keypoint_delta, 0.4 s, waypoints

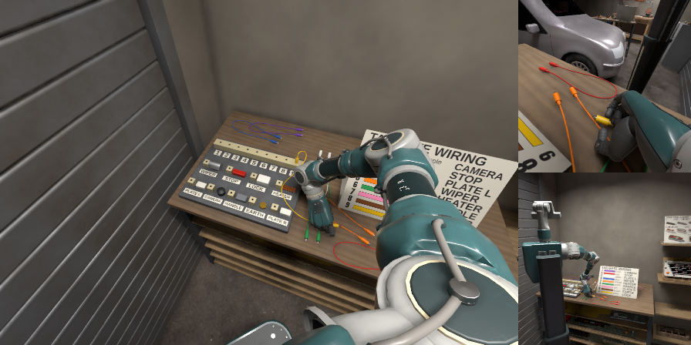R 264 747 340, 51 86 -4, -9 0 -100, 11, tips 17 28 106, 18 66 108, 6 43 74, -10 40 66, -22 39 59. Base. Head -25 52. Camera 1596, 0 79 61, 100 0 0

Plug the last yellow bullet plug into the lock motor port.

R501504500502500500502500500t500500500i500501500m500500500r500500500l500500500 B500499500 E504500
